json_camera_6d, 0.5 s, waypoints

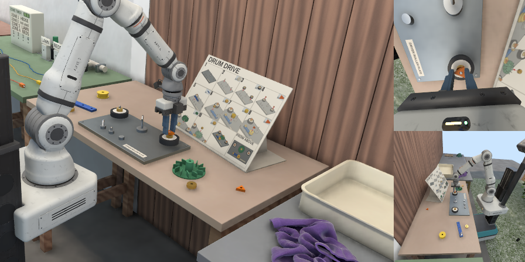R -100 -4 1623, -10 91 39, 70 -21 69, 24. Camera 706, 11 -91 -39
{"arm": {"position": [-0.100, -0.004, 1.623], "rotation": [-0.710, -0.344, 0.614, 0.696, -0.214, 0.685], "gripper": 0.024}}

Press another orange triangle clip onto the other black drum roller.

{"arm": {"position": [-0.100, -0.006, 1.622], "rotation": [-0.710, -0.342, 0.616, 0.697, -0.215, 0.684], "gripper": 0.038}}
